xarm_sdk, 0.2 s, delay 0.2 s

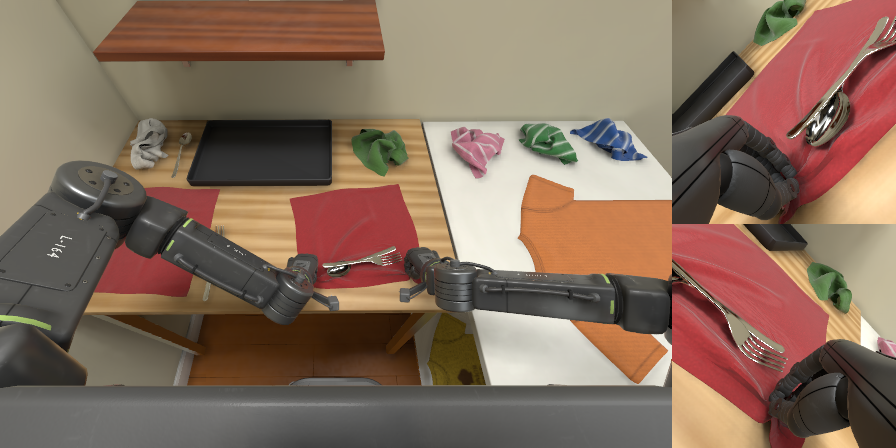R 394 -179 864, 2 1 -100, 99 11 2, 0, tips 15 40 102, 18 48 105, 3 41 102, -10 42 102, -23 44 92. L 381 56 861, 3 -2 -100, -100 9 -4, 0, tips 14 -38 101, 17 -50 105, 3 -48 104, -11 -45 103, -23 -47 92. Base. Head 0 57. Camera 122 -1 1503, 54 0 -84, 0 -100 0
right.set_servo_cartesian([393.8, -179.2, 863.9, 178.9, -0.2, 96.2])
right.set_gripper_position(0)
right.move_thumb(14.6, 40.4, 102.2)
right.move_index(17.9, 48.4, 105.5)
right.move_middle(3.3, 41.5, 102.3)
right.move_ring(-10.4, 41.6, 102.1)
right.move_little(-22.9, 43.5, 91.8)
left.set_servo_cartesian([380.7, 56.4, 861.3, -177.9, -1.1, -95.2])
left.set_gripper_position(0)
left.move_thumb(13.9, -38.3, 101.5)
left.move_index(16.7, -49.9, 104.7)
left.move_middle(3.0, -47.7, 103.6)
left.move_ring(-10.9, -45.5, 102.5)
left.move_little(-23.4, -47.1, 92.1)
base.move(0.0, 0.0, 0.0)
head.move(0.0, 57.2)

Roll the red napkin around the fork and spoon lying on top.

right.set_servo_cartesian([397.6, -178.9, 869.2, 179.4, -0.3, 96.2])
right.move_thumb(17.3, 67.1, 84.8)
right.move_index(16.3, 28.7, 96.2)
right.move_middle(4.1, 38.7, 100.9)
right.move_ring(-10.4, 41.5, 102.1)
right.move_little(-22.8, 43.5, 91.8)
left.set_servo_cartesian([384.4, 57.7, 865.8, -179.0, -1.1, -94.7])
left.move_thumb(15.3, -51.1, 95.4)
left.move_index(16.5, -38.6, 100.6)
left.move_middle(3.3, -45.0, 102.5)
left.move_ring(-10.9, -45.2, 102.5)
left.move_little(-23.3, -47.2, 92.1)
base.move(-0.1, 0.0, 0.0)
